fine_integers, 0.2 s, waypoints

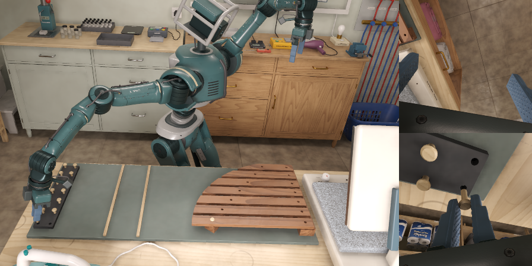R -120 -831 64, -13 -24 -96, 88 -47 -1, 15. L 414 117 451, 1 0 -100, 0 100 0, 110. Base. Camera 708 -1306 952, -38 75 -55, 87 48 5
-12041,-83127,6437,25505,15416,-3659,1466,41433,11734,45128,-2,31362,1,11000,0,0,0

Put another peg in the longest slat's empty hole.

-11165,-82644,9437,25470,15499,-3646,0,41441,11631,45129,0,31415,2,11000,-29,-45,8
